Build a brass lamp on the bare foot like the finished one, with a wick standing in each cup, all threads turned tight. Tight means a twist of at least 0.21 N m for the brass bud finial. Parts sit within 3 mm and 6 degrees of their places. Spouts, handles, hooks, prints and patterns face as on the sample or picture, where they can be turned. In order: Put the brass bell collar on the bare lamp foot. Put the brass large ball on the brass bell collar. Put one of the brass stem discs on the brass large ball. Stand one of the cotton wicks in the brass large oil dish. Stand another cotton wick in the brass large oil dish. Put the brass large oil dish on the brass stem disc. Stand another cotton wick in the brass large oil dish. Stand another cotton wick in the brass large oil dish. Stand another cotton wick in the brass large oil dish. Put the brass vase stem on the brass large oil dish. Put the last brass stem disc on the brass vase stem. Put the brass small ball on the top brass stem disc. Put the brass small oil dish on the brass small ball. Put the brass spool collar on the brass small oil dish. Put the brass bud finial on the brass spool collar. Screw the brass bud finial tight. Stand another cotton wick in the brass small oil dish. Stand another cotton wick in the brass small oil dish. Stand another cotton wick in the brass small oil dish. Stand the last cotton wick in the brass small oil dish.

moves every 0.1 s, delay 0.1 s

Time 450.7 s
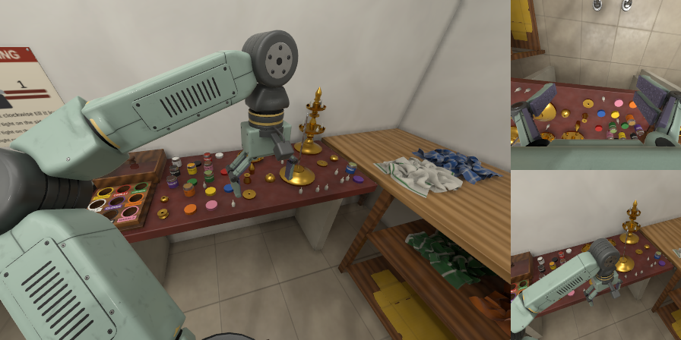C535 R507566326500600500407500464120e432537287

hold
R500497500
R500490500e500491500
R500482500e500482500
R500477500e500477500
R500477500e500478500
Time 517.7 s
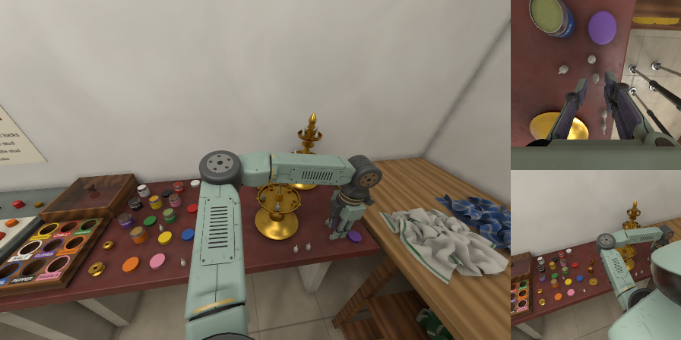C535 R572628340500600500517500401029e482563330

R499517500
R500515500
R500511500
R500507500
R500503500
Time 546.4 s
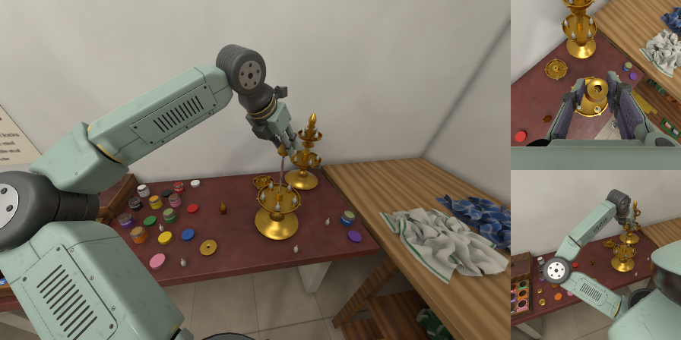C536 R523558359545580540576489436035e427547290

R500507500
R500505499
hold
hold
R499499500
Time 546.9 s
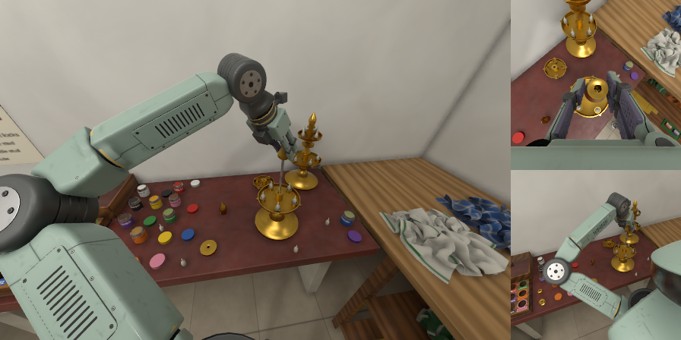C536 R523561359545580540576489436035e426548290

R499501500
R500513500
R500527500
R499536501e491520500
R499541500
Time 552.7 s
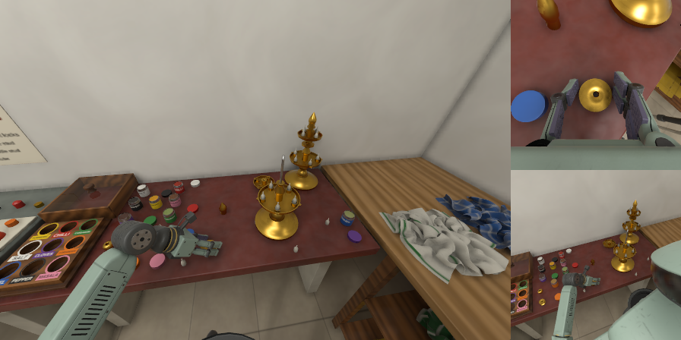C535 R462637332550577541575486435054e414618223

hold
hold
hold
R500494500
R500482500
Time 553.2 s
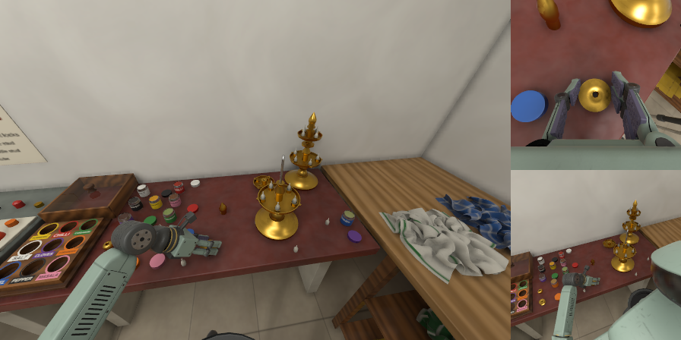C535 R462637332550577541575486436051e414618223

R500467500
R501455500
R506447501500500500500
R513448504
R521451507
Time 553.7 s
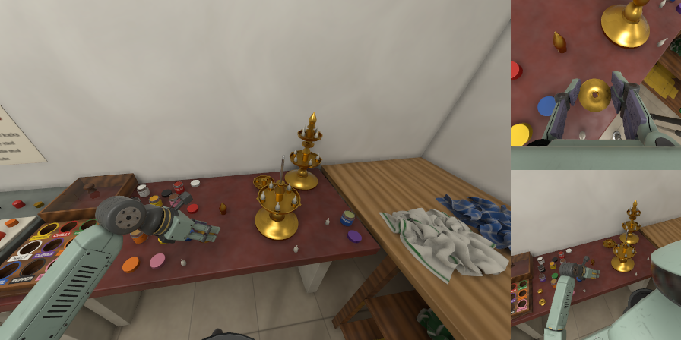C535 R464614333549577541575486436051e409607228

R529455509
R534457510
R535459510
R536460510
R536460511
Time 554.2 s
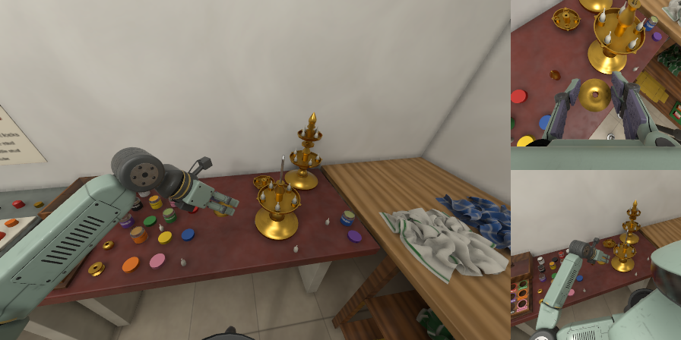C536 R481590337549577541575486436051e405586245

R536460511
R536460510
R535460510
R536459511
R535463513
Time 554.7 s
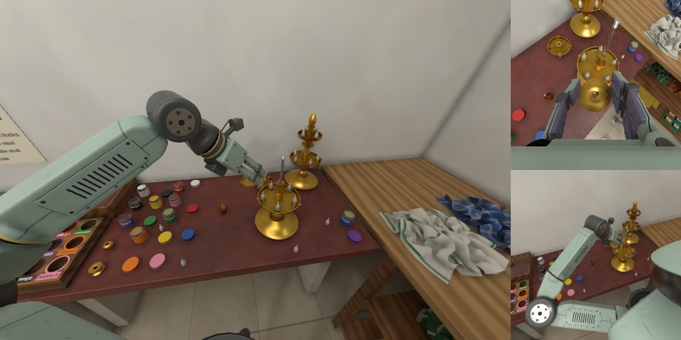C535 R501568343549577540575486436051e409564263

R534470515
R529479516
R520491515
R510498511
R504499506
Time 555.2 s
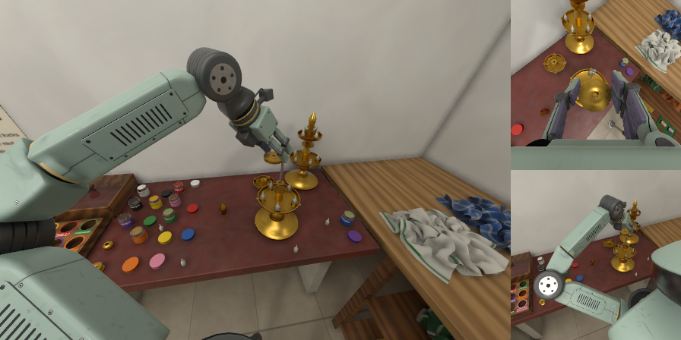C536 R516557351549577540575486436051e419548277

R501499502
R500500500
R500500500
hold
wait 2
R505500506
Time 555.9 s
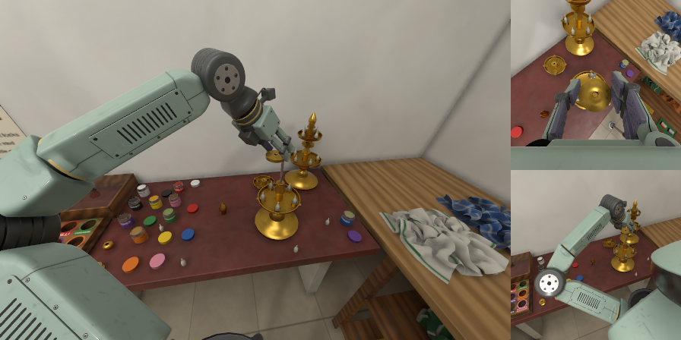C536 R517557352549577541575486436051e420548279

R511500513
R515501516e511497519
R514501516e511503522
R509501511e507508518
R504502505e503509512
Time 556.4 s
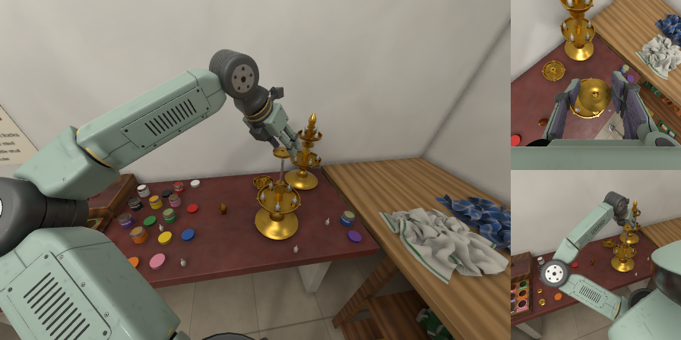C536 R523558359549577540575486436051e425547287

R502503501e500506505
R500505500e499504501
R500506499
R500507499
hold
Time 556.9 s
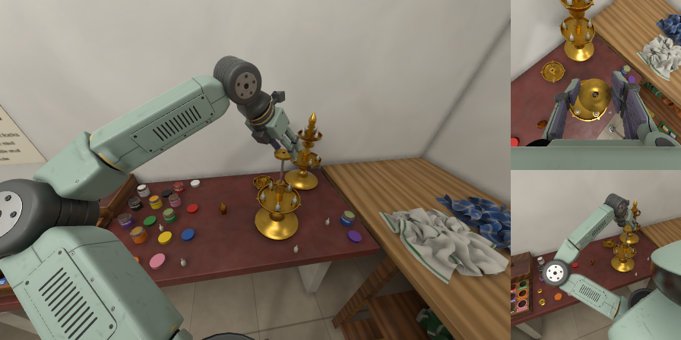C536 R524560360549577541575486436051e425551290

hold
hold
R500512500
R500527501
R499535501
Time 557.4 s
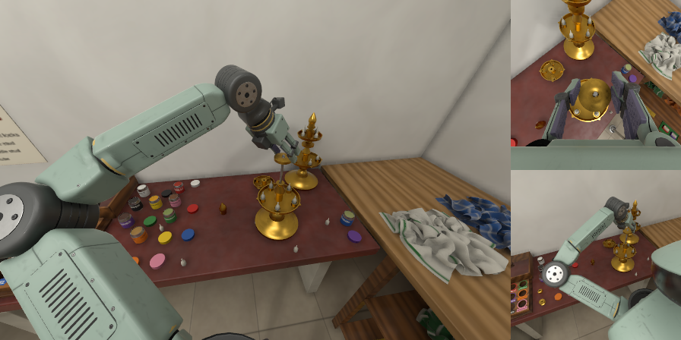C535 R524565360549577541575486436051e424552290

R499538500
R500536499
R499527500
R499519500
R500511500500500500514
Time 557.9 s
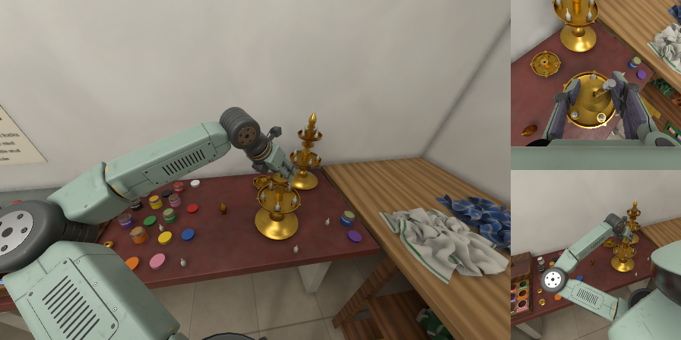C536 R524583360549577541575486436051e420560288

hold
hold
R500500499
hold
R500500500
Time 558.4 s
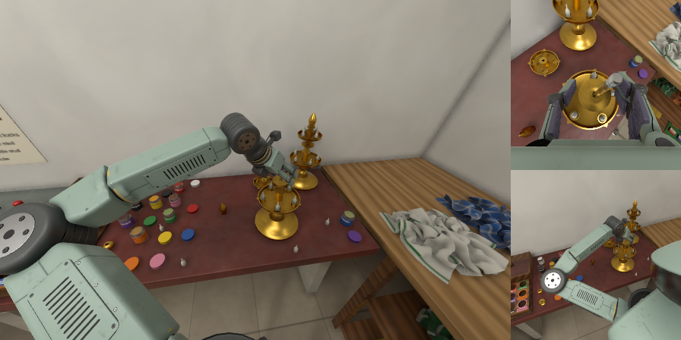C535 R524585360549577541575486436065e420562288

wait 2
R492490491
R483480481
R476474474
R471473472499499501482
R461481475499497502500
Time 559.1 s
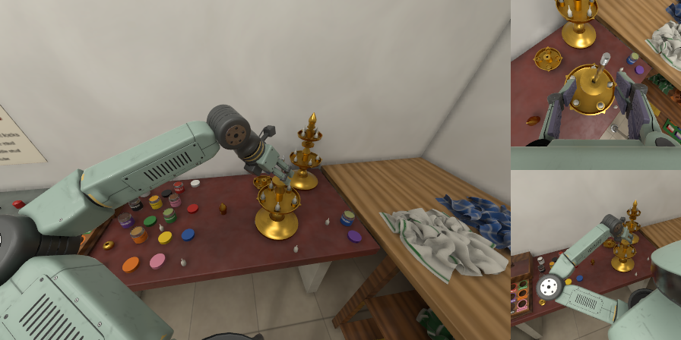C535 R517578353549577541575486436065e416561281

R453492481498494502500
R448502489497492503500
R446510494497491503500
R446512496498491503500e491516468
R446512496497491504500
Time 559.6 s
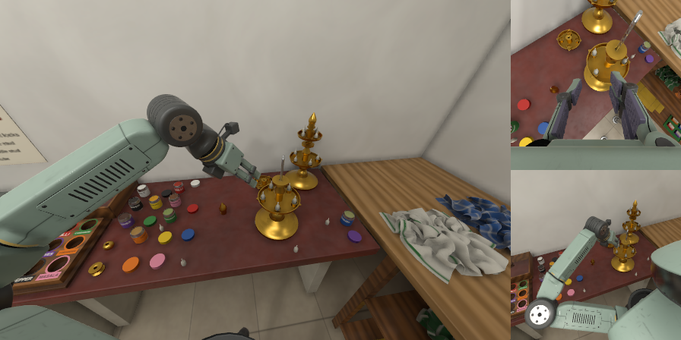C535 R492575344541580544583488445047e408565260

R446513496497490504500
R446513495497490504500
R447512495497491503500
R446512495497490503500
R446512495497490504500
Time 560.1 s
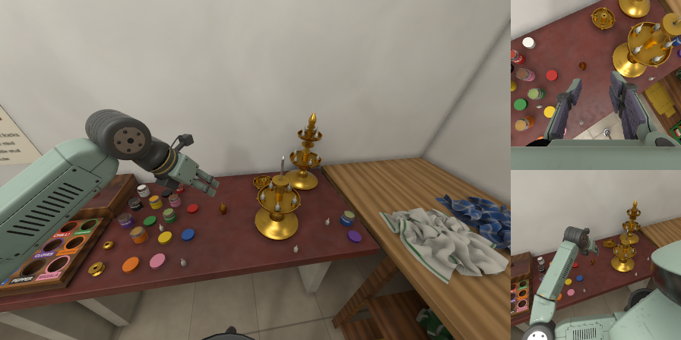C535 R462581342528584546592490461047e406572243

R446512496497490503500
R447512496496491503500
R446513495496490503500
R447512495497490503500
R447512495497490503500
